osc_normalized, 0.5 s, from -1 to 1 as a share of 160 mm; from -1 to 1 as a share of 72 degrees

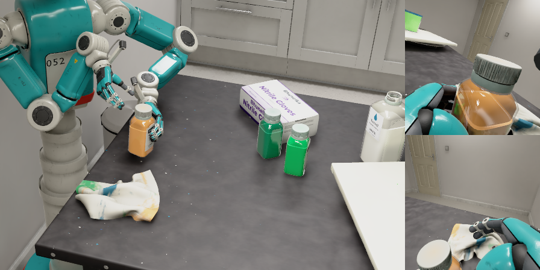R 301 79 170, 57 52 -63, 70 -72 4, 56, tips 10 -2 82, 16 64 83, 4 64 83, -6 26 43, -14 26 39. L 327 108 88, 50 -81 -31, -85 -53 0, 44, tips 11 -4 82, 13 -58 83, 2 -58 83, -9 -57 81, -19 -56 72. Camera 1472 -399 888, -72 43 -54, 49 87 3

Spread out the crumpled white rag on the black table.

[0.101, -0.329, -0.052, -0.250, 0.057, 0.307, -0.77, 0.000, 0.000, 0.000, 0.000, 0.000, 0.000, 0.000, 0.001, -0.006, 0.000, 0.000, 0.000, 0.000, 0.000, 0.000, 0.623, 0.349, 0.020, -0.001, 0.003, 0.022, 0.09, -0.010, 0.001, 0.000, 0.000, 0.000, 0.000, 0.005, 0.004, -0.006, 0.000, 0.000, 0.000, 0.002, 0.007, 0.003]
